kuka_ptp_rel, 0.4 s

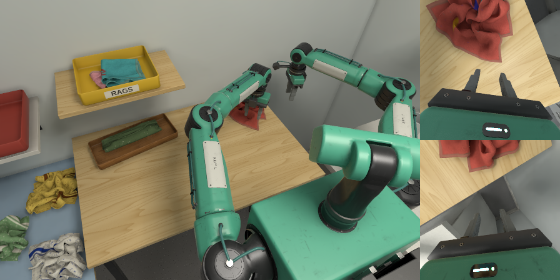R joints 98 47 -96 75 95 -91 -43, 697 -378 114, 0 0 -100, 94 -33 0, 46. L joints 100 -12 -104 50 107 -84 13, 659 -164 94, 0 0 -100, -73 -68 0, 46. Torso joints 615. Base. Camera -93 360 921, 62 -26 -74, -39 -92 1

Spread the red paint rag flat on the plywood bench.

R: PTP_REL {A1 0.03, A2 -0.01, A3 -0.01, A4 0.06, A5 -0.01, A6 -0.01, A7 0.07}
L: PTP_REL {A1 -4.28, A2 -2.58, A3 -0.79, A4 -4.02, A5 -2.42, A6 1.76, A7 -1.14}
